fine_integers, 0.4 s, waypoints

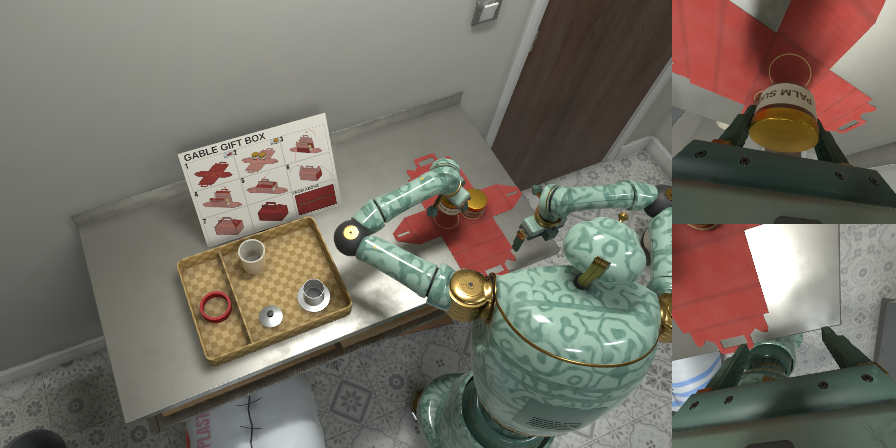R 374 22 84, 1 -1 -100, 49 -87 1, 100. L 474 249 102, 30 -28 -91, 68 73 0, 73. Base. Camera -518 517 1561, 51 4 -86, 11 -99 2
37444,2184,8420,30309,7897,169,10000,47430,24919,10242,9969,25511,-2183,7263,0,0,0

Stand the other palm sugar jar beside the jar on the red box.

31576,8370,6809,30276,7901,159,9400,47345,24981,5352,9865,25557,-2152,6187,-8,0,1
